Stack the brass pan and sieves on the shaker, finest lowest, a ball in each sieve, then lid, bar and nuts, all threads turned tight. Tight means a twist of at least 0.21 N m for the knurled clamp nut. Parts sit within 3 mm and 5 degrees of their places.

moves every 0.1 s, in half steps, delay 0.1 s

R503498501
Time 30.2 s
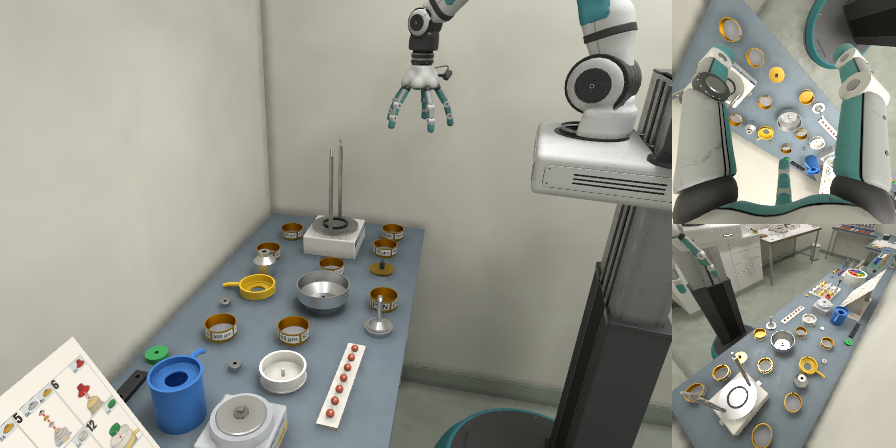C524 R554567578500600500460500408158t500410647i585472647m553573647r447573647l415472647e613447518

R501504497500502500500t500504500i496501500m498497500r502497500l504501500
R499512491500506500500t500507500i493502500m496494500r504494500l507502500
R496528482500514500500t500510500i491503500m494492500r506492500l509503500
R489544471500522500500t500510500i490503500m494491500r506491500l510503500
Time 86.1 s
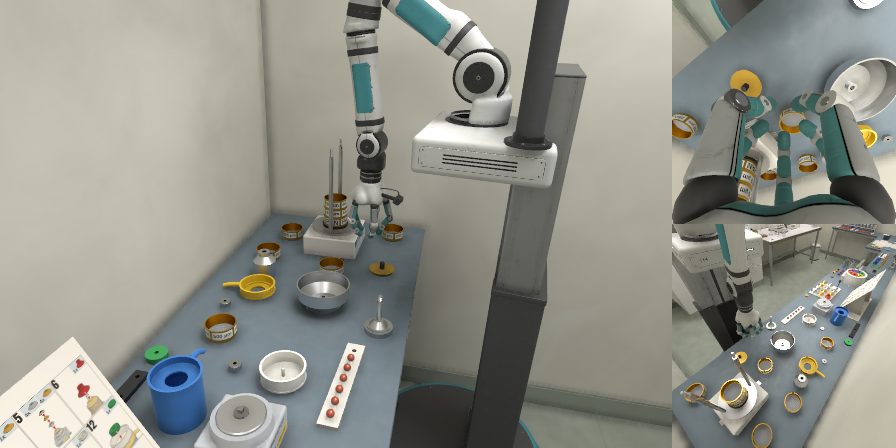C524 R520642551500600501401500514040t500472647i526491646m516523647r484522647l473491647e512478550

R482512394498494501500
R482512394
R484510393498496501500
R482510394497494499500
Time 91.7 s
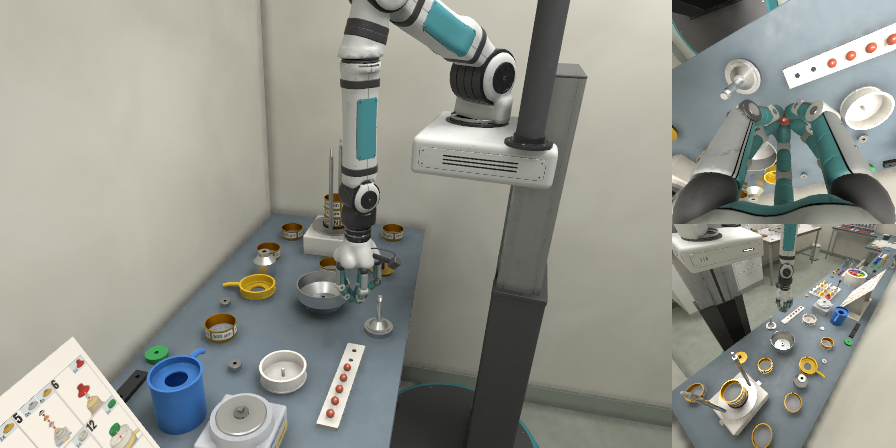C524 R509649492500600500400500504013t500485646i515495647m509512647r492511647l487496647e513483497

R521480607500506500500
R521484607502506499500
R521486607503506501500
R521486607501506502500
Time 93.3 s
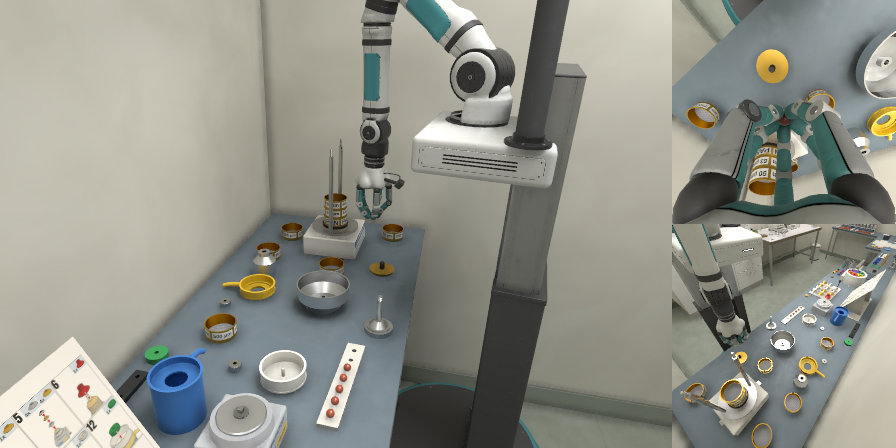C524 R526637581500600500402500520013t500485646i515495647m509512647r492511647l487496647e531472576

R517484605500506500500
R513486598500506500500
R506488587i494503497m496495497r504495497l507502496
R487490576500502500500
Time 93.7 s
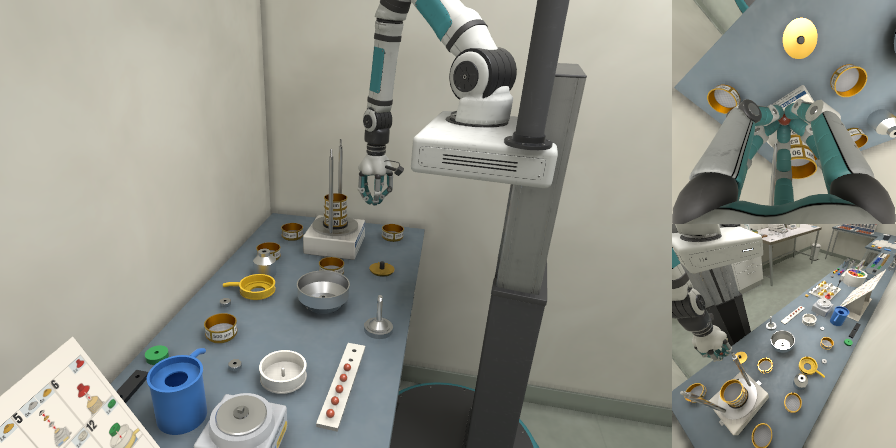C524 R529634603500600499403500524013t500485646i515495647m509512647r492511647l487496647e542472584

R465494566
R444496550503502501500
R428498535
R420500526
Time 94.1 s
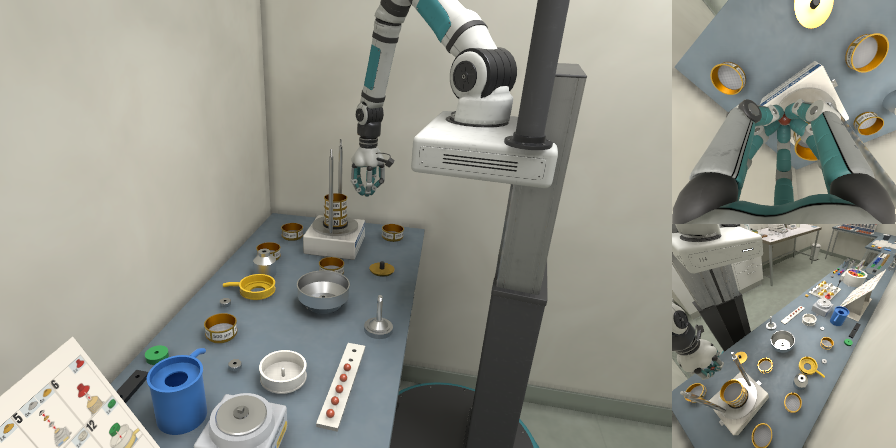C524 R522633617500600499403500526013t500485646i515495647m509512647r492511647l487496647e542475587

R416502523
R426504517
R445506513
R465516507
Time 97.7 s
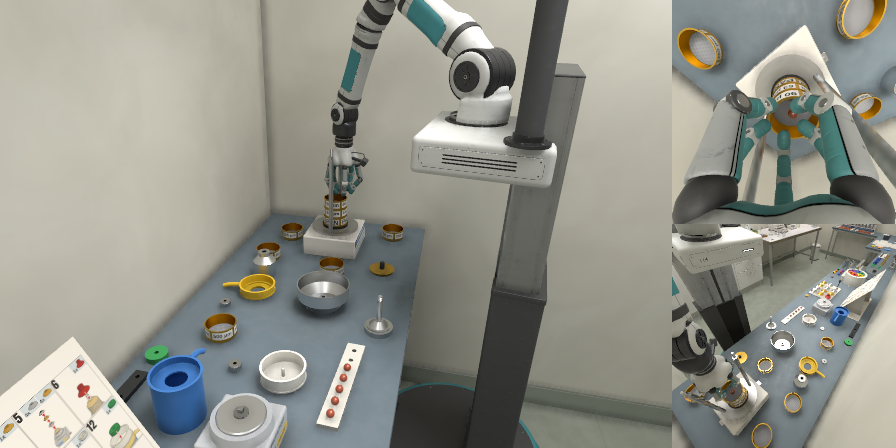C524 R509634621500600500403500526043t500470647i528491646m517524647r483524647l473491647e536479587

R587498473499500498500t500489500i512496500m508510500r493510500l488496500
R574500464499502498500t500488500i512496500m508510500r493510500l488496500
R555502452t500488500i512496500m507510500r493510500l488496500
R525504440500504500500t500488500i512496500m507510500r493510500l488496500
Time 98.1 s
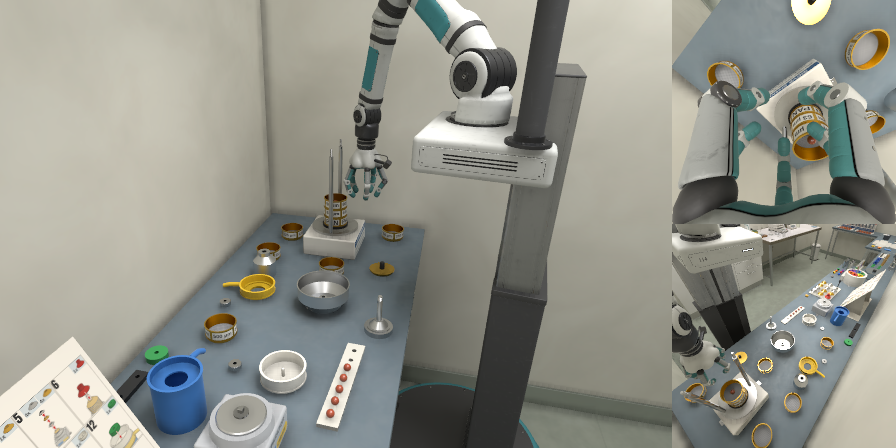C524 R525634613500600500404500527071t500456647i541487647m526535647r475535647l459486647e542475587

R493506431500506500500t500489500i511496500m507510500r493510500l488496500
R466508425500508500500t500489500i511496500m507510500r493510500l488496500
R451508420500508500500t500492500i509497500m506508500r494508500
R444508415500510500500t500495500
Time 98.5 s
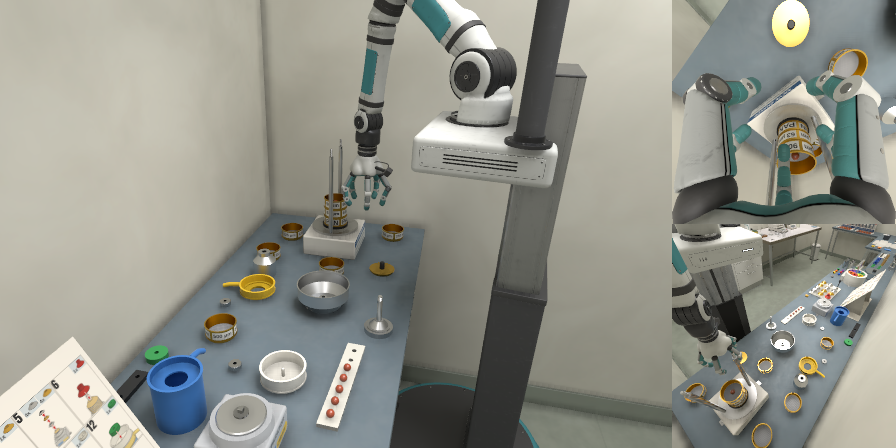C524 R520636600500600500405500531095t500444647i552483647m532545647r468545647l447483647e538474583

R441508412500510500500
R439508411498510501500i501500500l499500500
R438510409498510501500
R436510410500510500500
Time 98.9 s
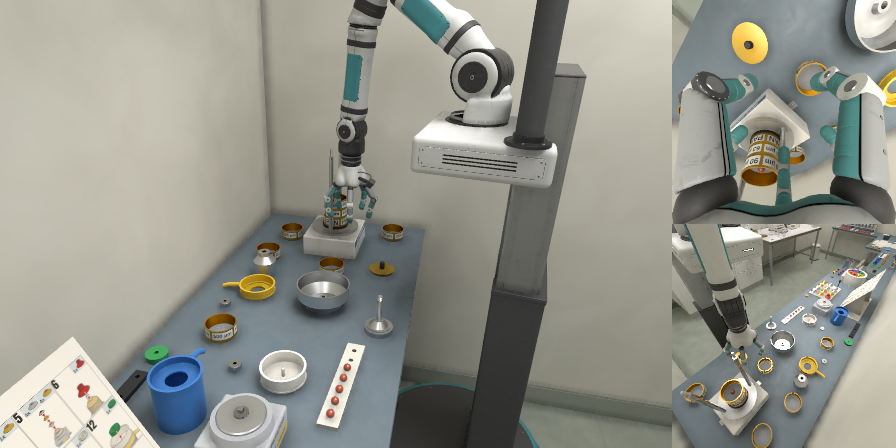C524 R506638579500600500408500539102t500441647i556482647m535548647r465548647l444482647e522476568

R432510415500512500500
R425512424498514501500
R418514442498516501500
R416516488498518501500
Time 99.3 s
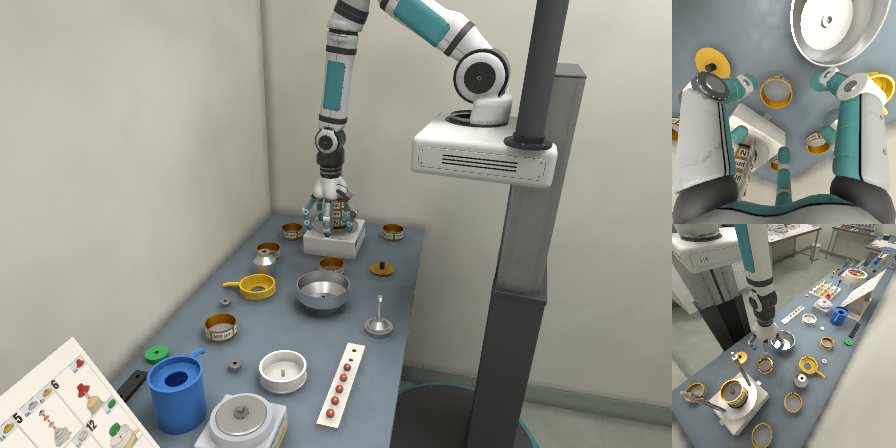C524 R492641563501600500411501546103t500441647i556482647m535548647r465548647l444482647e514478557

R420518537498518501500
R437516578498518501500
R457512599499514503500
R471510607501512502500
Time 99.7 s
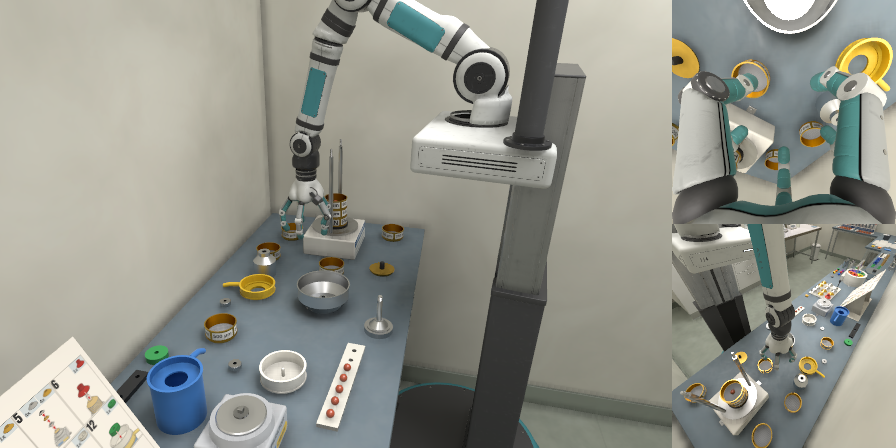C524 R476645573501600499418501558103t500441647i556482647m535548647r465548647l444482647e509486558

R477508608501510502500
R478508607501510502500
R478510607500510500500
R479510604500510500500
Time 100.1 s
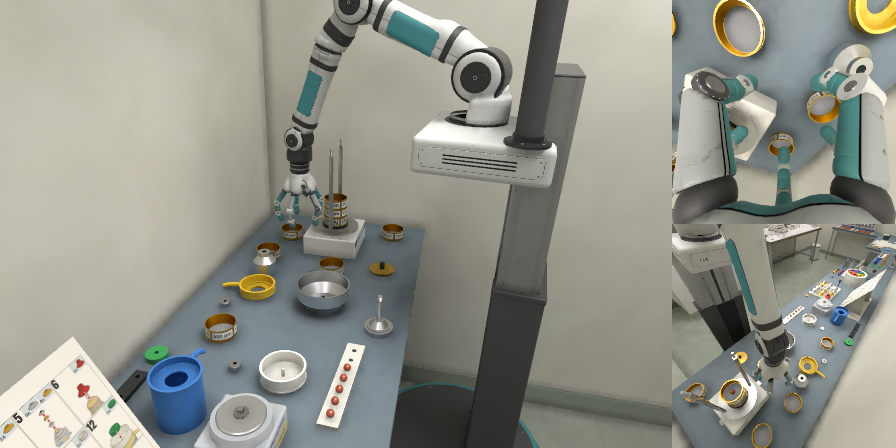C524 R469647599500600499424501565103t500441647i556482647m535548647r465548647l444482647e511495573

R480508599501508502500
R481508589503508501500
R483510580503508501500
R484514578500506500500
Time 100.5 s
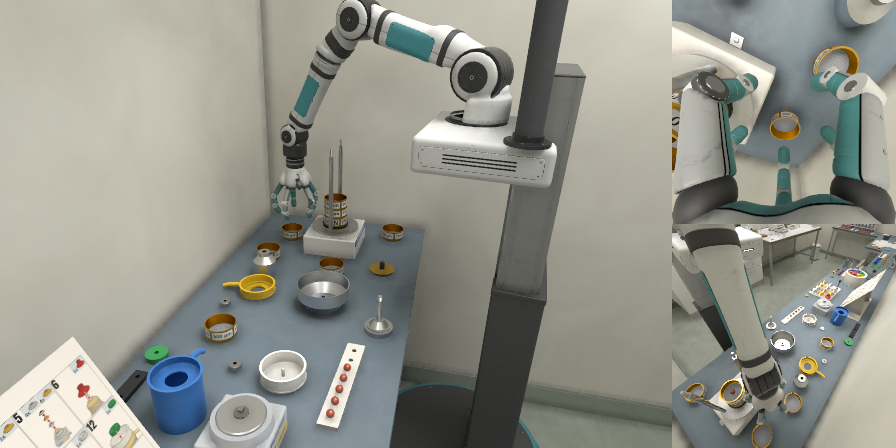C524 R465650619500600499428500569103t500441647i556482647m535548647r465548647l444482647e513505582

R484518578500506500500
R485526575503508501500
R486536569503508501500
R488548557
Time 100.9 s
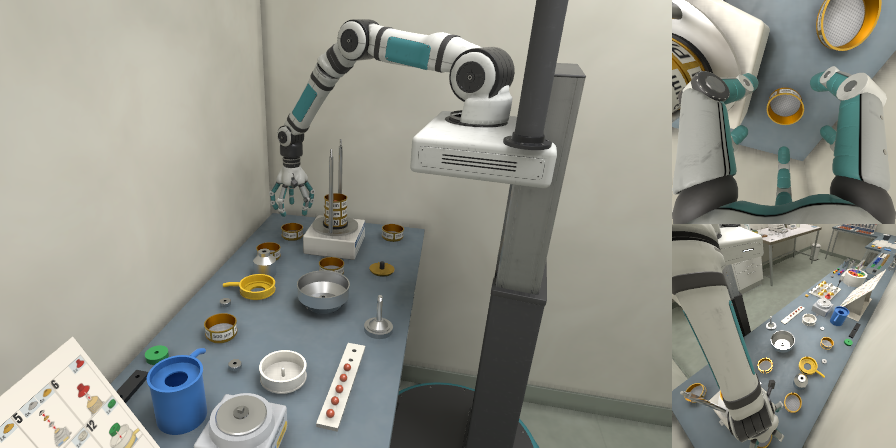C524 R461656635500600499432501573103t500441647i556482647m535548647r465548647l444482647e514520588

R493554542501504502500
R496546521
R500532507
R500514500
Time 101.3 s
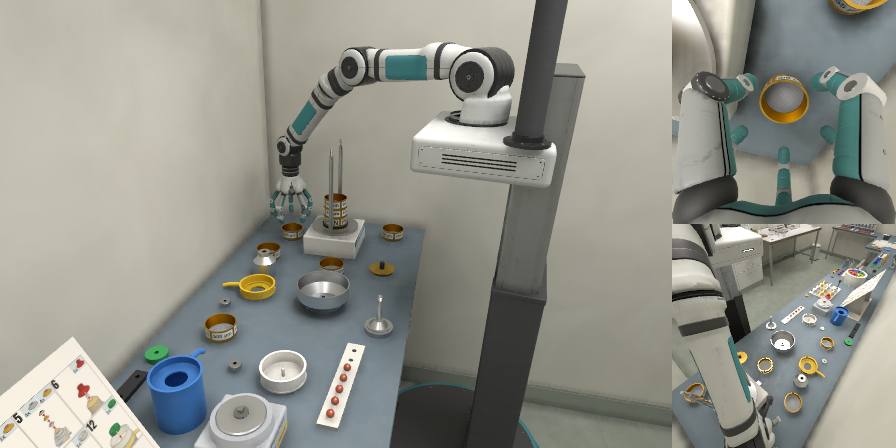C524 R460665641500600499433501574103t500441647i556482647m535548647r465548647l444482647e515532590

R503504498
hold
hold
hold
R500508500t500503500i497501500m498497500r502497500l503501500
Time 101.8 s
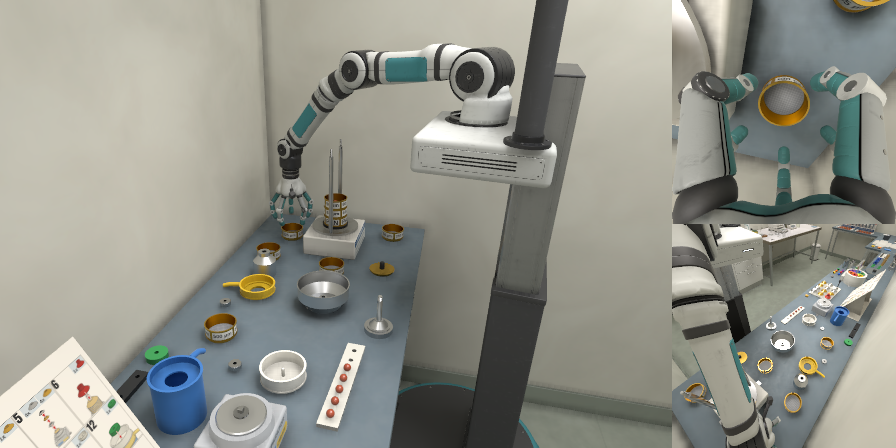C524 R460666641500600500433500574103t500441647i556482647m535548647r465548647l444482647e515534590

R500522500t500505500i495501500m497496500r503496500l505502500
R502542499500498500500
R503554501t500505500i495502500m497496500r503496500l505502500
R503546501t500505500i495502500m497496500r503496500l505501500
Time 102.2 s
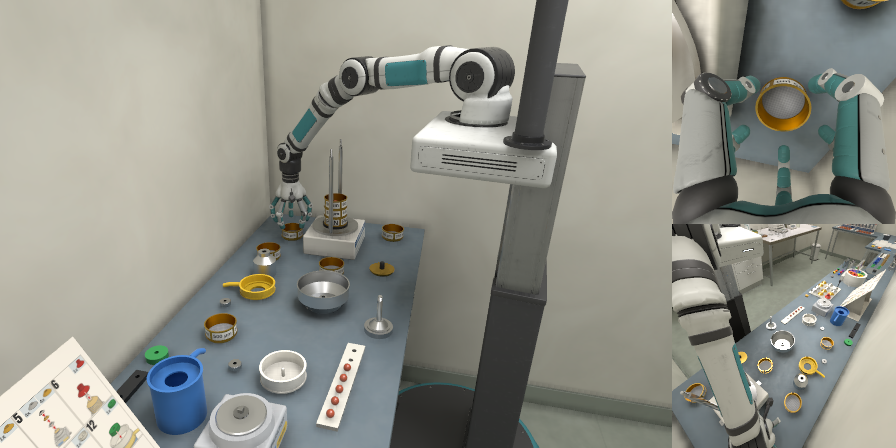C524 R460673641500600500432500574094t500445647i552483647m533545647r467545647l448483647e516545589

R501530502t500505500i495502500m497496500r503496500l505501500
R500512500t500505500i495502500m497496500r503496500l505501500
Rt500505500i495502500m497496500r503496500l505502500
Rt500505500i495501500m497496500r503496500l505502500
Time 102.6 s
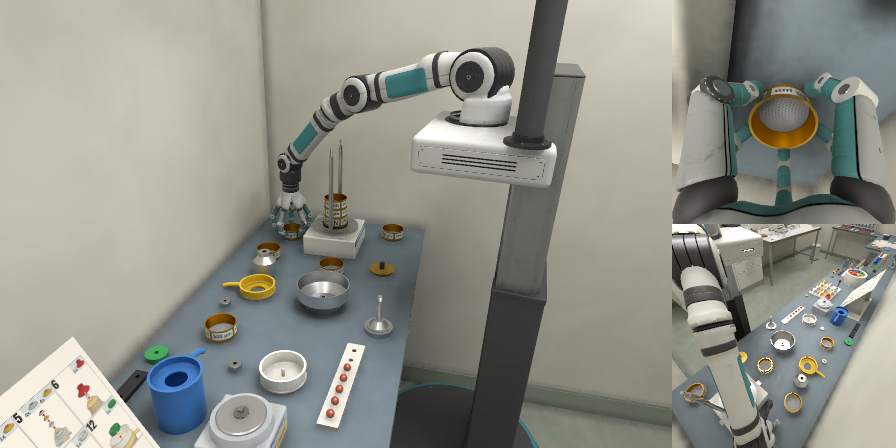C524 R460679642500600500432500574083t500451647i547485647m529541647r471540647l453484647e517550589

Rt500506500i495501500m497496500r503496500l505502500
Rt500506500i495501500m497496500r503496500l505502500
Rt500502499i498501499m498497499r502497499l503501499
Rt500506498i492503498m494492498r506492498l509503498
Rt500510497i486505496m491487496r509487496l515504496
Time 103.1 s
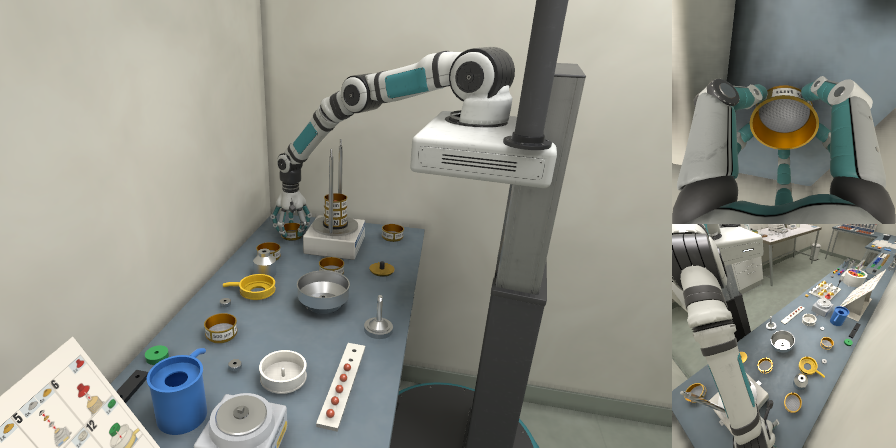C524 R460679641500600500432500574074t500456647i543486646m527537647r473537647l458486647e517550589

Rt500512496i484505495m490486495r510486495l517505495
Rt500512497l516505495
R502496499i485505496
R502486499m490487496
R502470499
R501442495
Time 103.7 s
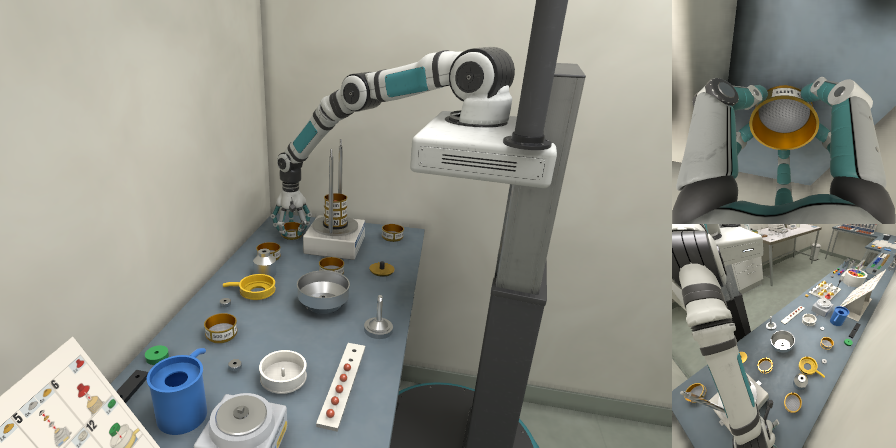C524 R460678641500600500432500574074t500456646i543486646m527537646r473537646l458486647e517549589

R504418488
R506400475500498500500
R510396463499496498500
R513400448499494498500
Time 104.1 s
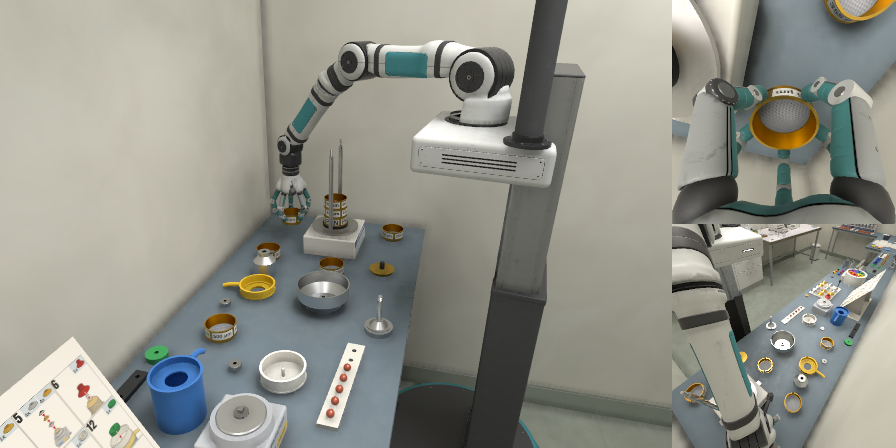C524 R461657637500600500431500573074t500456646i543486646m527537646r473537646l458486647e515522589

R515410432499492498500
R517424417498490501500
R519438409498490501500
R524450401499490498500
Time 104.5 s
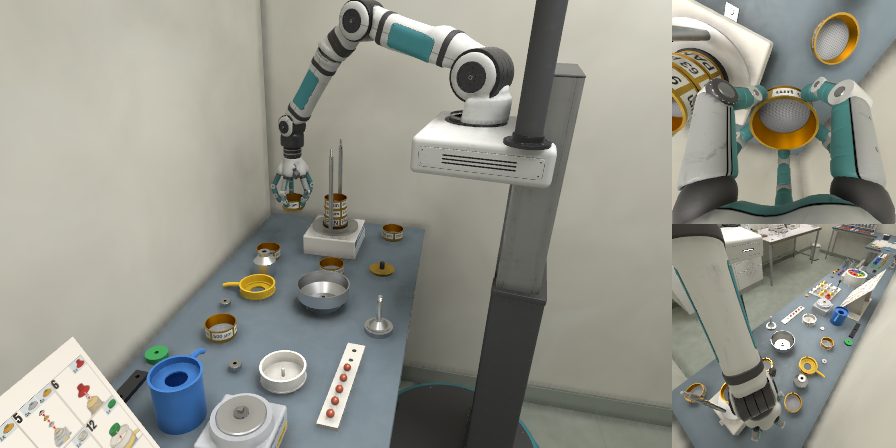C524 R463642623499600500427499569074t500456646i543486646m527537646r473537646l458486647e515503583

R527460399499488498500
R534466398499488498500
R542470400499488498500
R554474404500486500500
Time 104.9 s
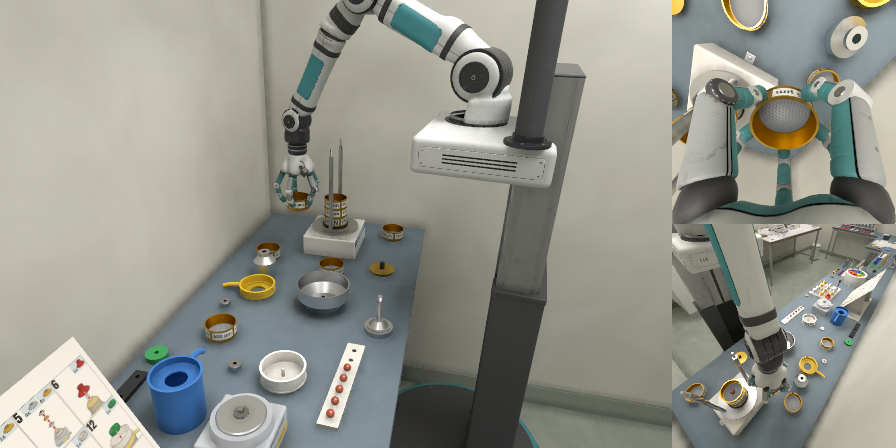C524 R470634601500600500422500562074t500456646i543486646m527537646r473537646l458486647e516487572

R565478411498486501500
R576482421497488499500
R586486429499488498500
R594492443499486498500
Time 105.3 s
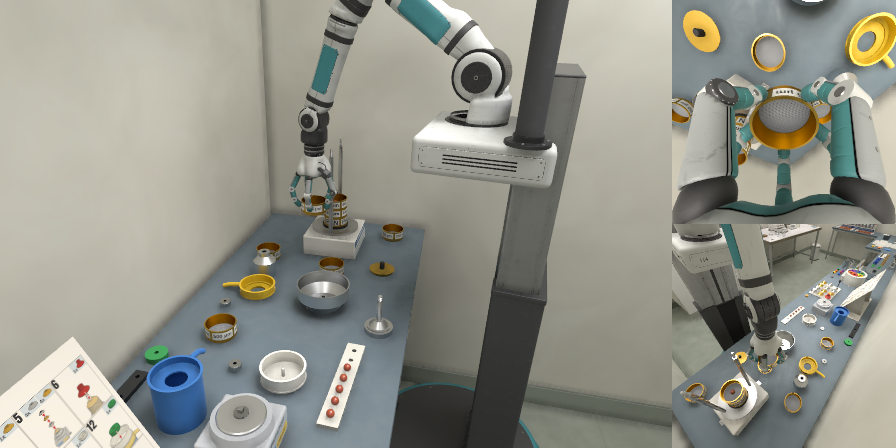C524 R486630580500600500415500553074t500456646i543486646m527537646r473537646l458486647e521473562

R598496457498486501500
R602498480498488501500
R604498505499486498500
R594498539499484498500
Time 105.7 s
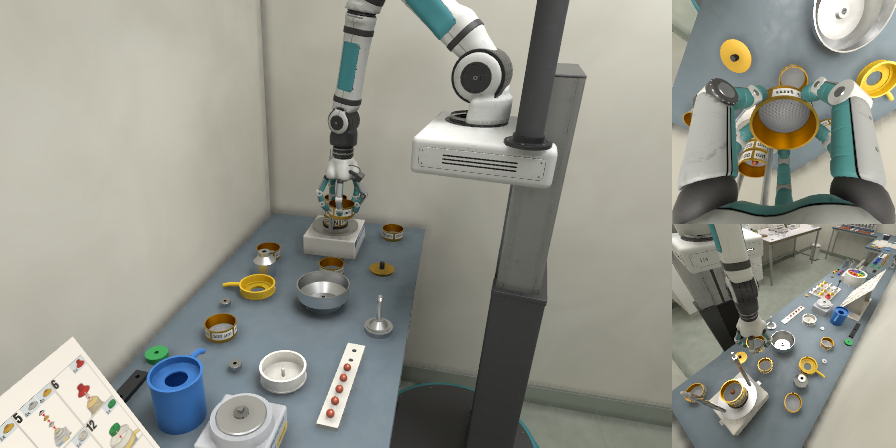C524 R505629574499600500411500545074t500456646i543486646m527537646r473537646l458486647e526468561

R581500563499486498500
R566500582500488500500
R553498594500488500500
R543498598502488499500
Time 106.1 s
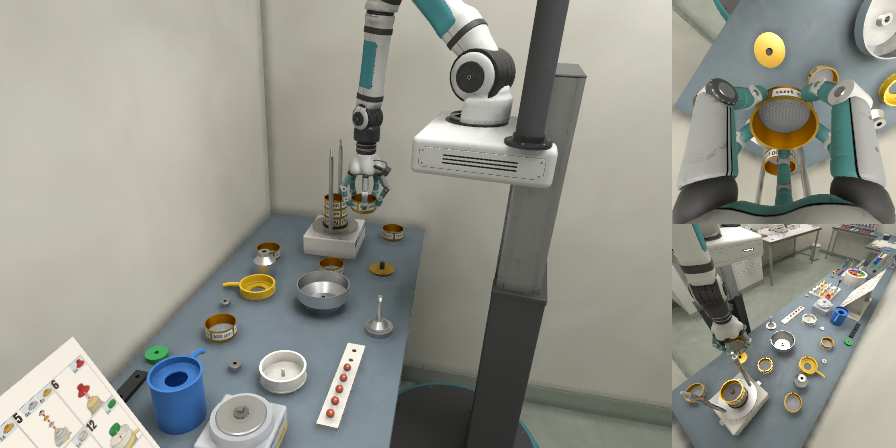C524 R522629591500600499406500535074t500456646i543486646m527537646r473537646l458486647e538467575

R537498595502488499500
R523500587502490499500
R505500581502492499500
R476500568500494500500
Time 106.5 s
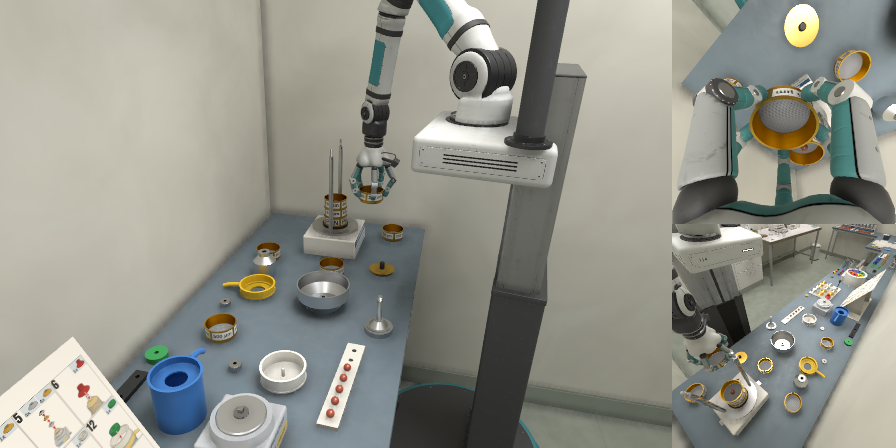C524 R527630610500600499404500527074t500456646i543486646m527537646r473537646l458486647e545470584

R451500554500496500500
R430500538502498499500
R418500527m489488496r510488496
R415500522
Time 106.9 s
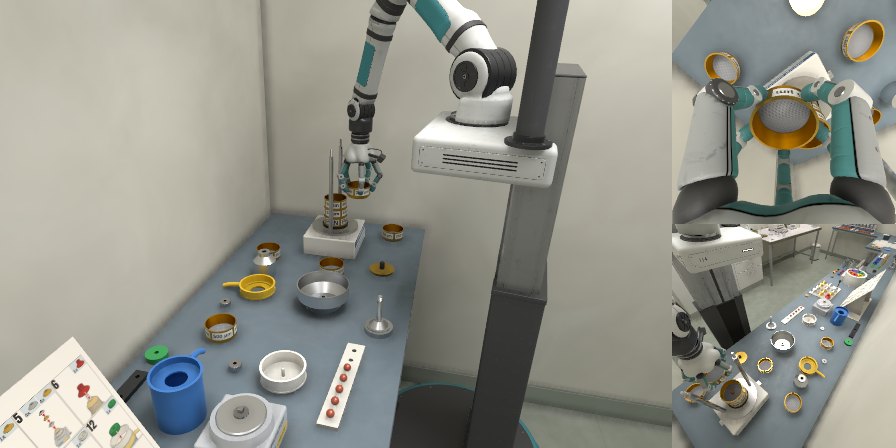C524 R515630619501600499403501525074t500456646i543486646m527537646r473537646l458486647e541474586

R420500518
R441500515
R466498509
R486498504
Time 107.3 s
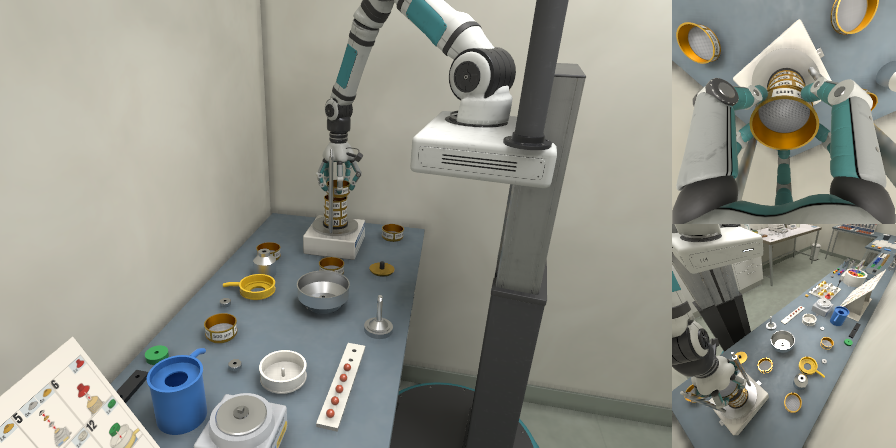C524 R500631623501600499403501526074t500456646i543486646m527537646r473537646l458486647e533480585

hold
hold
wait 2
R502504499
R502510499
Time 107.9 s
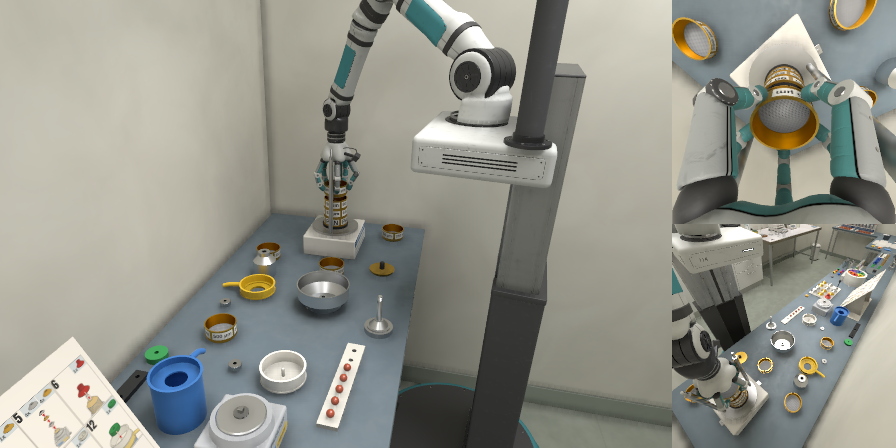C524 R499631624500600500403500526074t500456646i543486646m527537646r473537646l458486647e532480585

R503514498
R503516498501500502500
R502514499
R502510499
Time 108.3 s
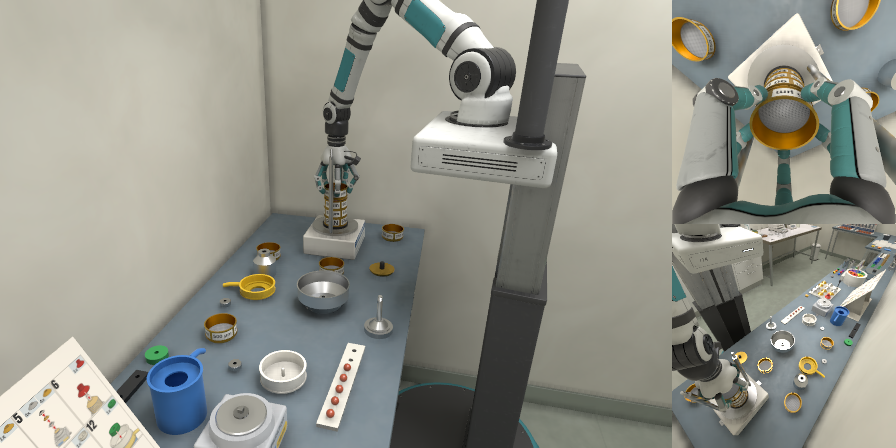C524 R499634623500600500403500526074t500456646i543486646m527537646r473537646l458486647e532482586

hold
hold
hold
Rt500506498i492502498m495493498r505494498l508503498
R502496499t500500499i499500500m500499500r500499500l501500500
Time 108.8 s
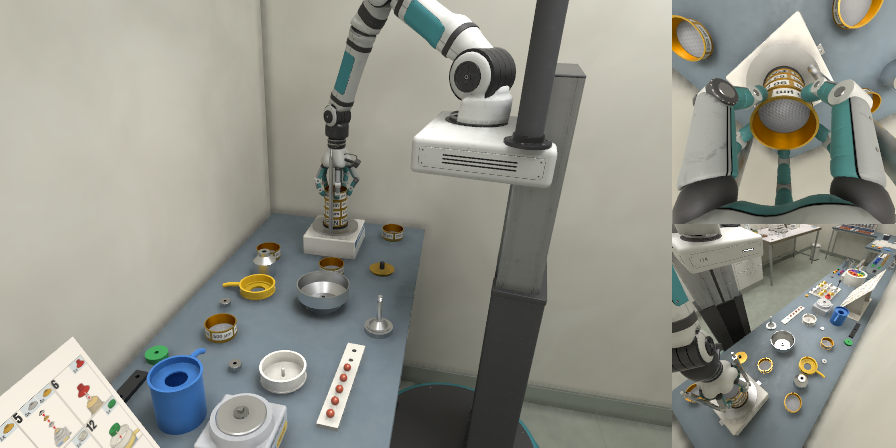C524 R499635623500600500403500526074t500456646i543486646m527537646r473537646l458486647e531483586

Rt500499500i501500500m500501500r500501500l499500500
Ri501500500m500501500
Rt500499500i501500500m500501500r500501500l499500500
Rt500499500r499501500
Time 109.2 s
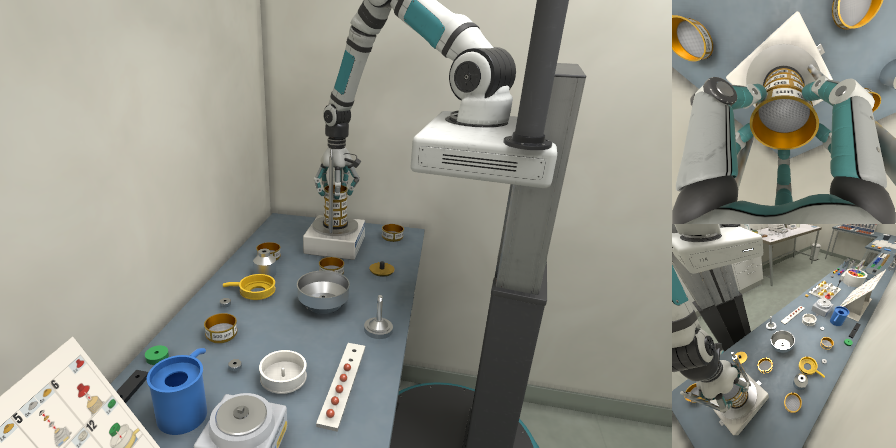C524 R499635623500600500403500526078t500454646i544486646m528539647r472538647l456486647e531483586

R502492499t500495500i505498500m503504500r497504500l495498500
R502484499t500494500i505498500m503505500r497504500l495498500
R502472499t500495500m503504500
R502464499m501501500r499501500
R502468499
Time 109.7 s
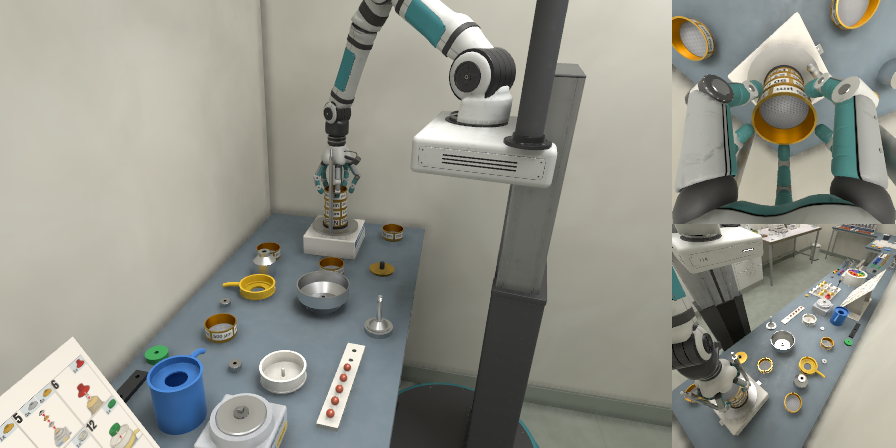C524 R499632623500600500403500526088t500449646i549484646m531542647r470542647l452484647e532481585

R502478499
R502490499
hold
hold
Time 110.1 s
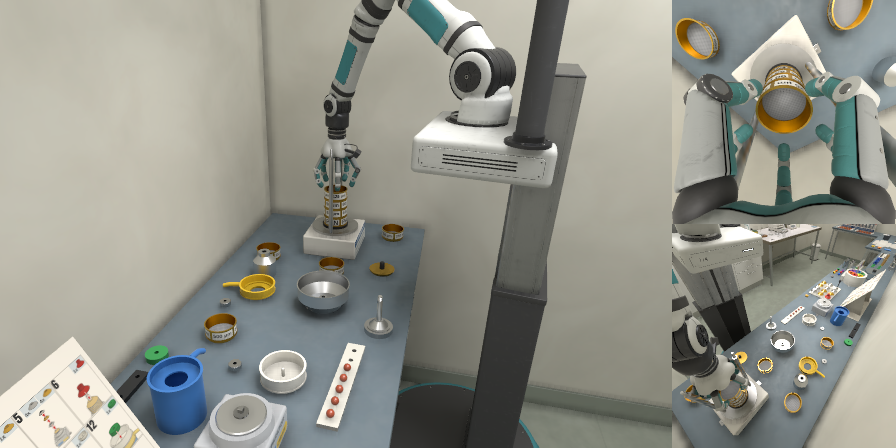C524 R499627623500600500403500526088t500448646i549484646m531542647r469542647l451484647e534477583

R502498499
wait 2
R503494498t500503500i497501500m498497500r502497500l503501500
R506492499t500507500i494502500m496494500r504494500l507502500
R510494497t500510500i490503500m494492500r506492500l510503500
R514496496t500511500i489504500m493491500r507491500l511504500
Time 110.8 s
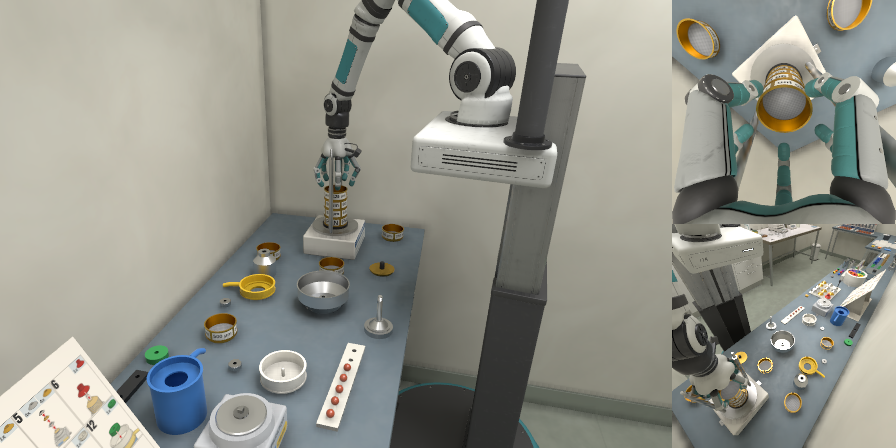C524 R499627623500600500403500526083t500450646i547485646m529540647r471540647l453485647e534477583

R514496496t500511500i489504500m493490500r507490500l512504500
R514498496t500511500i489504500m493490500r507490500l512504500
R520498495t500511500i489503500m493490500r507490500l511504500
R526498493t500503499i496501499m497496498r503496498l504501498
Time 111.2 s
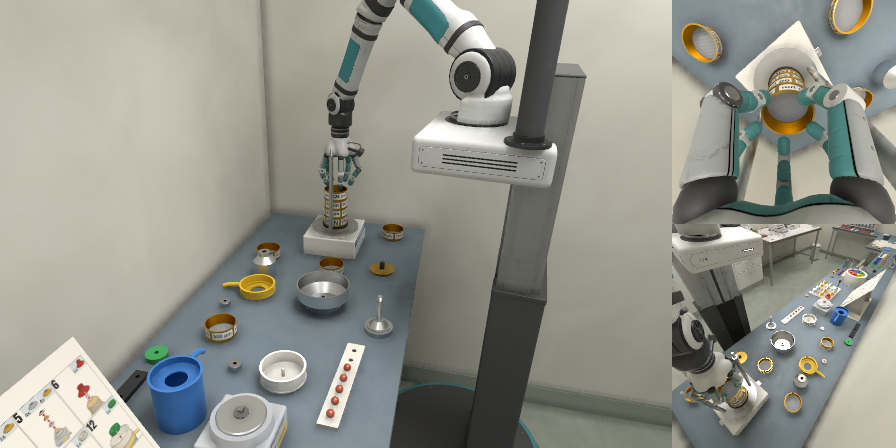C524 R502626622500600500403500526054t500466646i534489647m521528647r479528647l468489647e536475583

R534498491t500506498i491503497m494492496r506492496l509503496
R542498488t500501500i499500500m499498500r501498500l502501500
R552498485t500500501m500500501r500500501l500500501
R558498483t500502499i496501499m498497499r502497499l504501499
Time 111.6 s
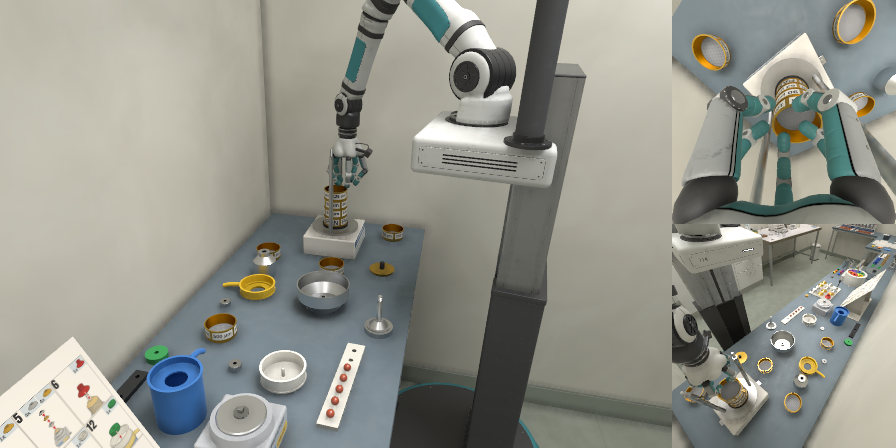C524 R510626620500600500403500526040t500471646i527491645m516522645r484522645l474492645e540473583

R561498484t500501501i499500501m500500501r500500501l500500501
R561500484t500502499i498501499m498498499r502498499l502501499
R554500486t500505499i494502498m496495498r504495498l506502498
R548498487t500500501i501500501m500501501r499501501l499499501
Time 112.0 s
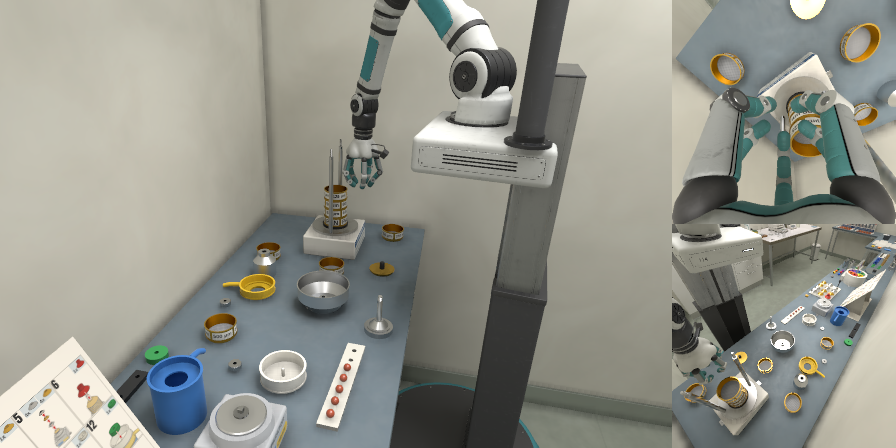C524 R521626618499600500403499526039t500472646i526491646m516522646r484522646l475492646e544470584

R540498489t500502499i497501499m498498499r502498499l503501499
R530498491t500498501i503499502m503503502r497504502l495498502
R522498494i502499501m502502501
R514498496
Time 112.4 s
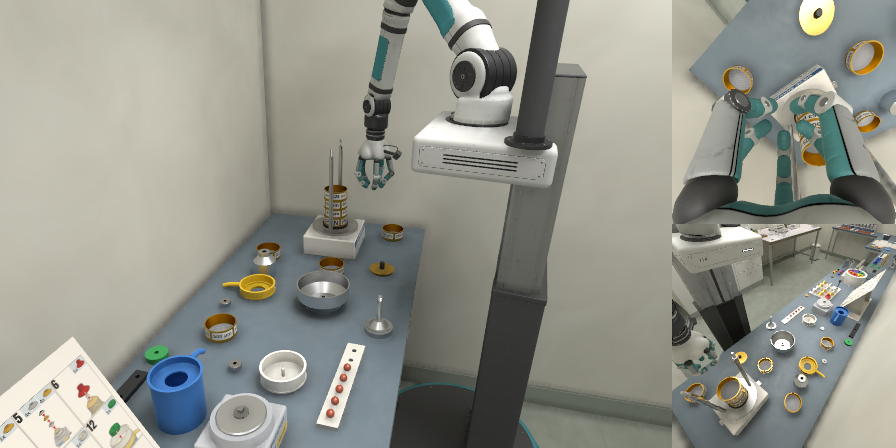C524 R530626615500600500403500526034t500474645i524492645m514520645r486520645l477492645e548468584

Rt500499501
hold
hold
B499504500
